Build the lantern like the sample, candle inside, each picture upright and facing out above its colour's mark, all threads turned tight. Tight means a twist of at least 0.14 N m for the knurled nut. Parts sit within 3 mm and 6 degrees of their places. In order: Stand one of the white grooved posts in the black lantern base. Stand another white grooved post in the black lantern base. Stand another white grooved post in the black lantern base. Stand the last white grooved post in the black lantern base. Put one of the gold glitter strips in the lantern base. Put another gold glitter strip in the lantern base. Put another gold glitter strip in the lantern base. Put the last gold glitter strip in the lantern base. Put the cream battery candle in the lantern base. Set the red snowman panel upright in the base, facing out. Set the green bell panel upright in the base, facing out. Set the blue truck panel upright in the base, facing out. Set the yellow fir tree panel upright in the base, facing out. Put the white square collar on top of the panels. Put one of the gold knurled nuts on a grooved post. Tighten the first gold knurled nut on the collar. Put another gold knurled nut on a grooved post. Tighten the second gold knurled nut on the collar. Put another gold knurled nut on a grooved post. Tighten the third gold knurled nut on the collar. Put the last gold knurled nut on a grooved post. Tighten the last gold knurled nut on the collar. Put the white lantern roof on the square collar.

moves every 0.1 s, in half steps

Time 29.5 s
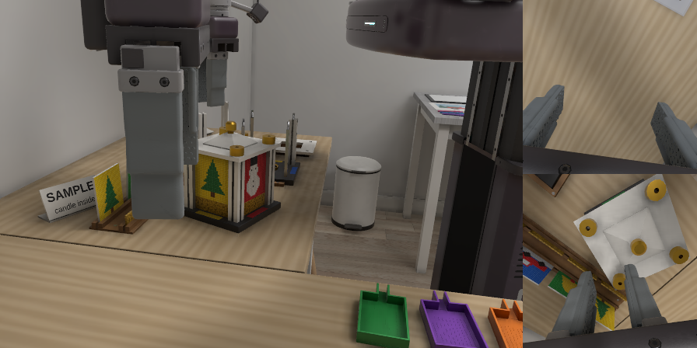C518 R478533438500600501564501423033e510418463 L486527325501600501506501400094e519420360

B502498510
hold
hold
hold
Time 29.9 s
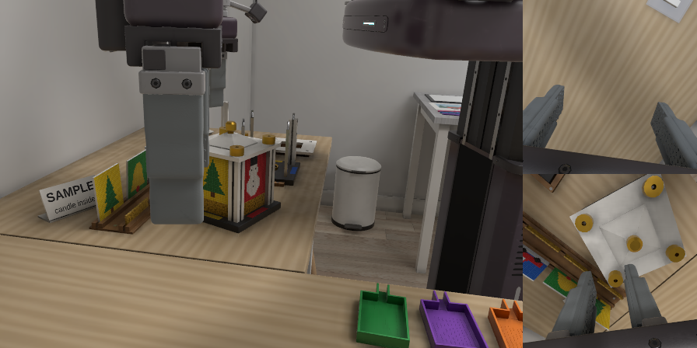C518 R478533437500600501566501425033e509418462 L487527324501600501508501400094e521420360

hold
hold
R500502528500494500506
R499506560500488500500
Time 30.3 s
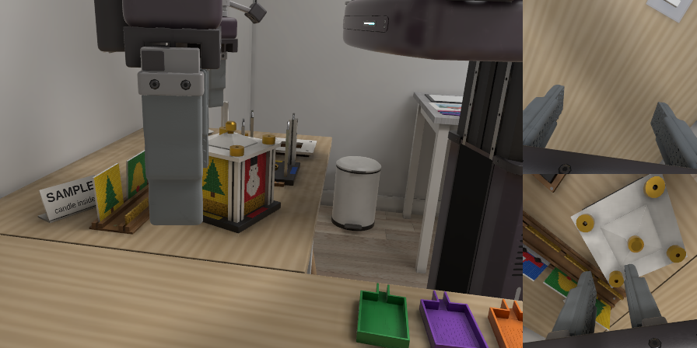C518 R478534439500600501567501426034e509418463 L487527324501600501508501400094e520420360

R496508588500484500500
R495512606500480500500
R496512613500478500500
R496512616500476500500
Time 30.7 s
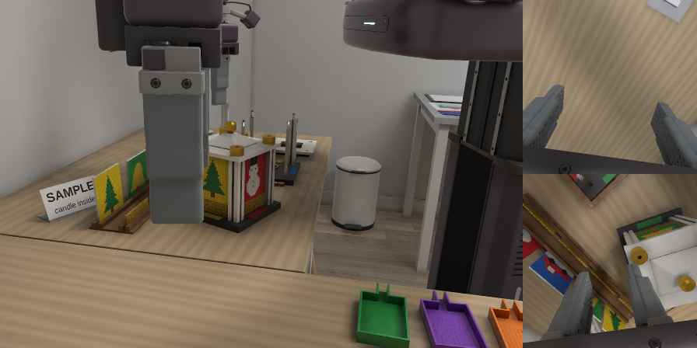C518 R477536459500600500577500436039e505416474 L487527324501600501508501400094e521420360

R496512616501476502500
R494514617501476502500
R497514618501478502500
R496512619501478502500
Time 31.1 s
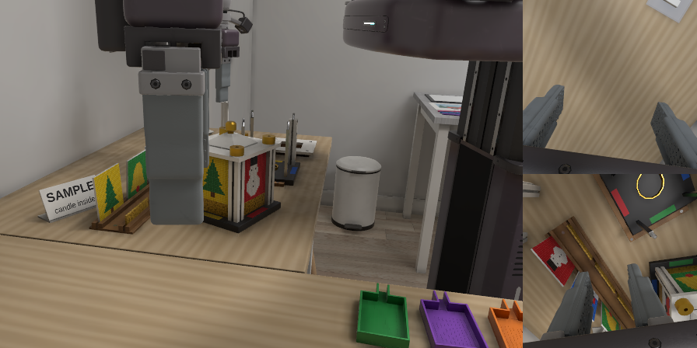C518 R476539483500600499586500450039e500416489 L487527324501600501508501400094e521420360

R494512617503478500500
R496514619503476500500
R496514616503476500500
R496512616500478500500
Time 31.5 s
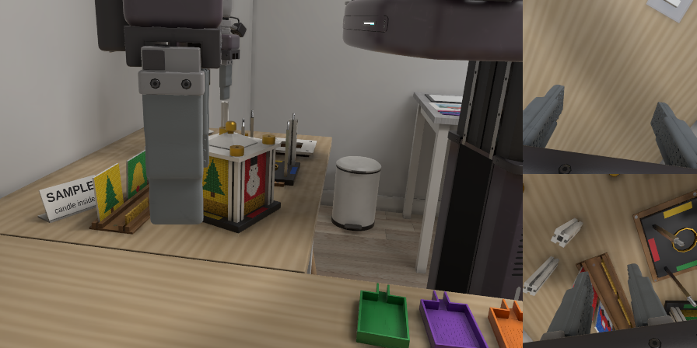C518 R475542507500600500594500465039e497418506 L487527324501600501508501400094e521420360

R494512617500478500500
R496514619503476500500
R496514619503476500500
R494512617503478500500
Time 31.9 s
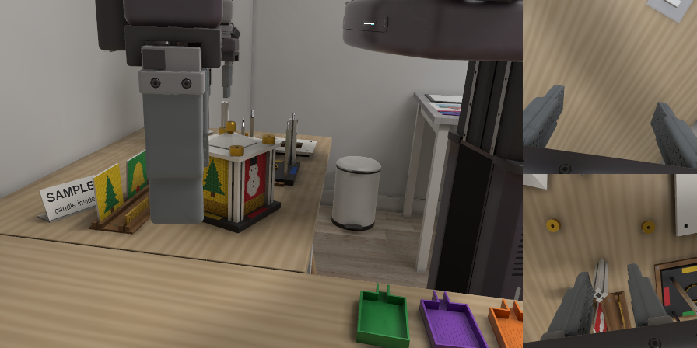C518 R474545531500600499598500481039e497422523 L487527324501600501508501400094e521420360

R495512615503478500500
R497512608503478500500
R496508585501484502500
R497504557501490502500
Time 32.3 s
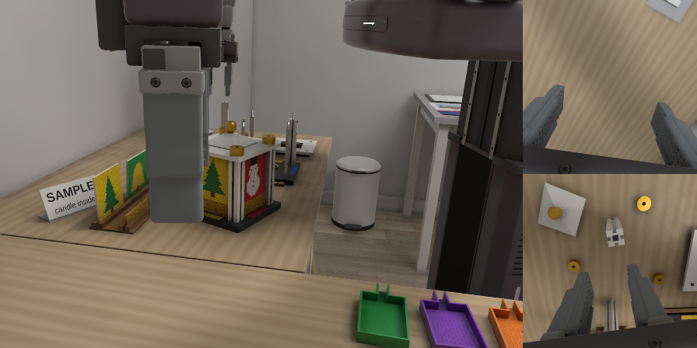C518 R473548552500600499600500496039e500427537 L487527324501600501508501400094e521420360

R498500527
R500498510503498500500
hold
hold
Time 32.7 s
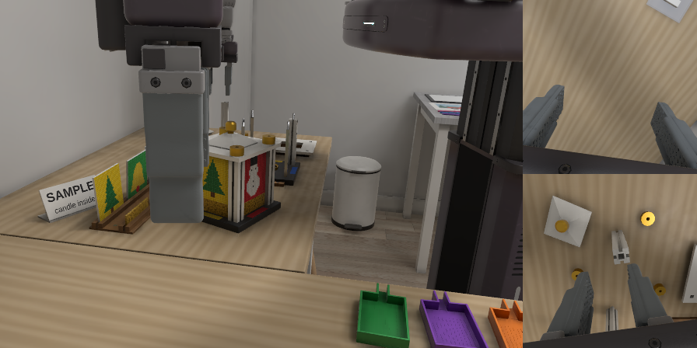C518 R473548556500600500600500498039e500428539 L487527324501600501508501400094e521420360

hold
hold
R502500499500498500500
R500500497500496500500
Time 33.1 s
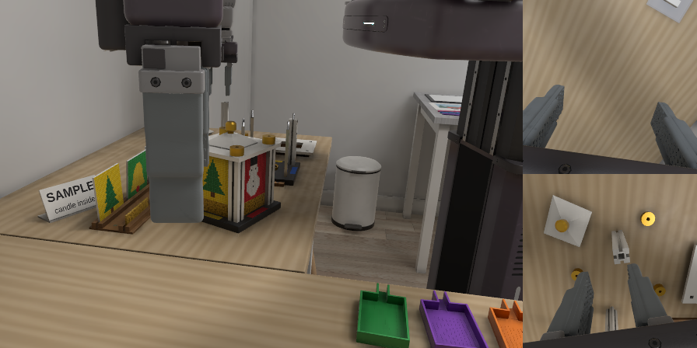C518 R473548555500600500600500499039e500428539 L487527324501600501508501400094e521420360

R500500497500496500500
hold
R503498500
hold
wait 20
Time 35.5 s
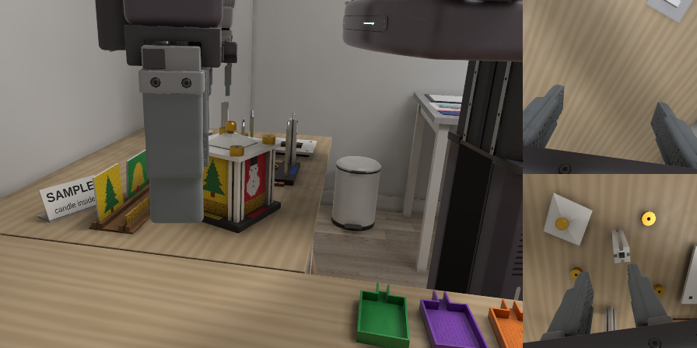C518 R473548555500600500600500500039e500428538 L487527324501600501508501400094e521420360

R501498502498504501500
R501498502498508501500
hold
hold
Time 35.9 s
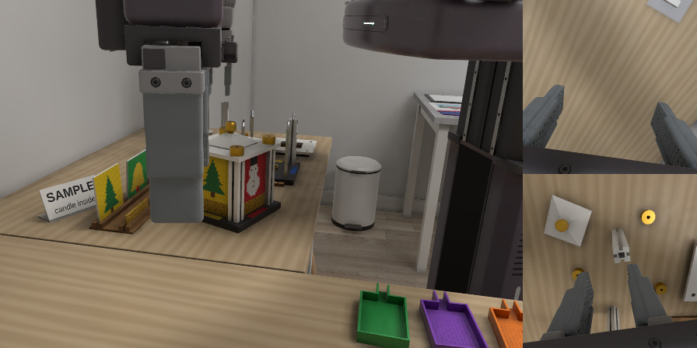C518 R473548555500600499600500497039e500428539 L487527324501600501508501400094e521420360

hold
hold
hold
R502498499
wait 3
R503500500500496500500
R504500502502494499500
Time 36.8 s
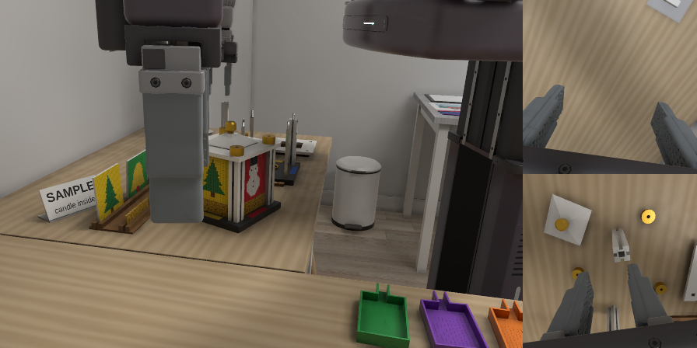C518 R473548555500600499600500498039e500428539 L487527324501600501508501400094e521420360

hold
R503498500501498502500
hold
hold
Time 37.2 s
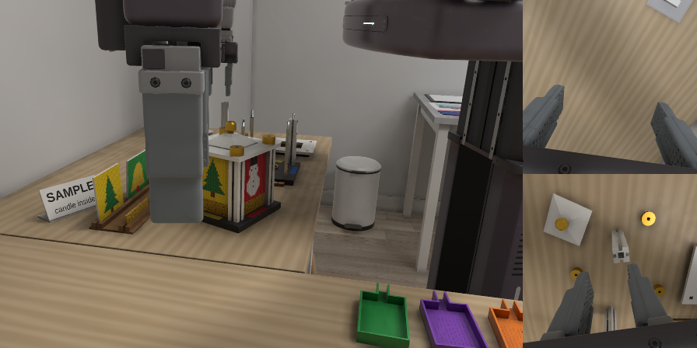C518 R473548555500600500600500500039e500428538 L487527324501600501508501400094e521420360

hold
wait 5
R500498500499500498500
hold
hold
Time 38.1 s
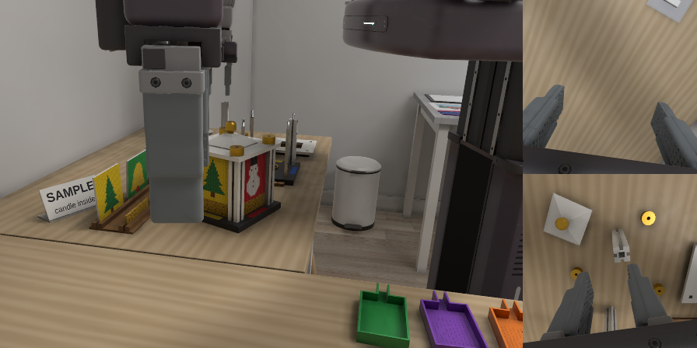C518 R473548555500600500600500500039e500428538 L487527324501600501508501400094e521420360

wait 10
R503500500501498502500
hold
hold
hold
R501498502
hold
